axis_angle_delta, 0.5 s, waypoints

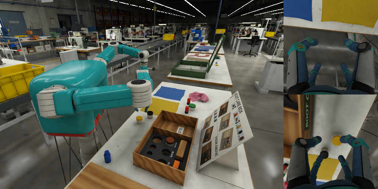R 360 61 140, 0 0 -100, -56 83 0, 60, tips 0 -37 123, 37 0 123, 0 37 123, -37 0 123. L 360 462 181, 0 1 -100, 47 -88 -1, 80, tips 0 47 123, 46 0 123, 0 -47 123, -46 0 123. Base. Camera 380 -735 616, -3 90 -43, 100 3 -1

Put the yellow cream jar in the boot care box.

right position: -2.3 2.9 -3.4; rotation: 0.81 0.17 0.57 0.5; gripper: 6.0; thumb: 0.0 0.1 0.0; index: 0.0 0.0 0.0; middle: 0.0 0.0 0.0; ring: 0.0 0.0 0.0
left position: 0.1 0.0 0.0; rotation: -0.02 -0.16 -0.99 0.5; gripper: 8.0; thumb: 0.0 0.1 0.0; index: 0.0 0.0 0.0; middle: 0.0 0.0 0.0; ring: -0.1 0.0 0.0
base: -0.1 0.0 0.0
